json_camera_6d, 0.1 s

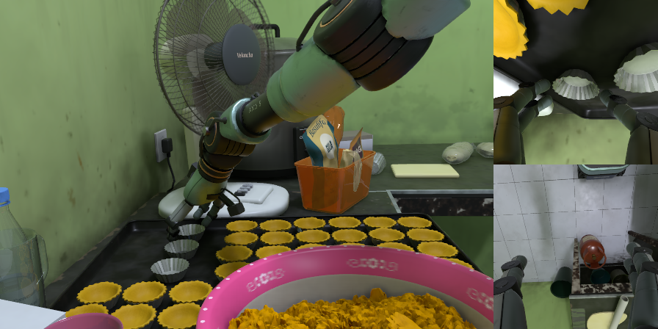R 896 -42 779, 5 97 22, -99 2 16, 126, tips 0 -75 146, 12 74 147, -12 74 147. L -113 118 886, -37 71 60, -60 30 -74, 64, tips 0 41 145, 12 -41 147, -12 -39 146. Camera 1158, -5 -97 -22
{"right": {"position": [0.896, -0.042, 0.779], "rotation": [-0.150, 0.226, -0.963, -0.987, 0.017, 0.158], "gripper": 0.126, "thumb": [0.000, -0.075, 0.146], "index": [0.012, 0.074, 0.147], "middle": [-0.012, 0.074, 0.147]}, "left": {"position": [-0.113, 0.118, 0.886], "rotation": [0.706, 0.631, -0.320, -0.604, 0.302, -0.737], "gripper": 0.064, "thumb": [0.000, 0.041, 0.145], "index": [0.012, -0.041, 0.147], "middle": [-0.012, -0.039, 0.146]}}

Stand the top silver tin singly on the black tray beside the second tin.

{"right": {"position": [0.896, -0.042, 0.779], "rotation": [-0.150, 0.227, -0.962, -0.987, 0.016, 0.158], "gripper": 0.126, "thumb": [0.000, -0.075, 0.146], "index": [0.012, 0.074, 0.147], "middle": [-0.012, 0.074, 0.147]}, "left": {"position": [-0.114, 0.111, 0.884], "rotation": [0.706, 0.631, -0.320, -0.604, 0.302, -0.738], "gripper": 0.066, "thumb": [0.000, 0.042, 0.145], "index": [0.012, -0.042, 0.147], "middle": [-0.012, -0.041, 0.146]}}
